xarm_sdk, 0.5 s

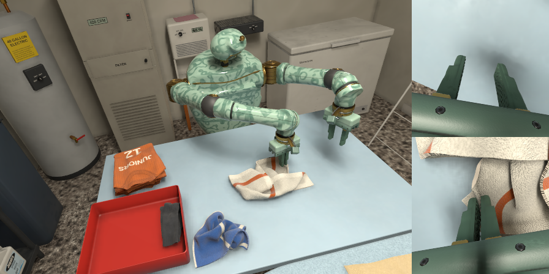R 589 116 843, 0 1 -100, 22 -97 -1, 4. L 625 306 943, 1 2 -100, -94 -33 -1, 40. Base. Camera 1304 -243 1584, -80 7 -60, 18 98 -12
right.set_servo_cartesian([589.2, 115.7, 843.2, -179.7, -0.2, 12.9])
right.set_gripper_position(33)
left.set_servo_cartesian([625.2, 305.9, 942.8, -179.3, 0.8, -70.5])
left.set_gripper_position(307)
base.move(0.0, 0.0, 0.0)

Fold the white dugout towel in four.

right.set_servo_cartesian([564.2, 112.4, 878.9, -179.7, -0.3, 16.1])
right.set_gripper_position(0)
left.set_servo_cartesian([625.2, 306.0, 942.4, -179.4, 0.8, -70.5])
base.move(-0.1, 0.1, 0.0)
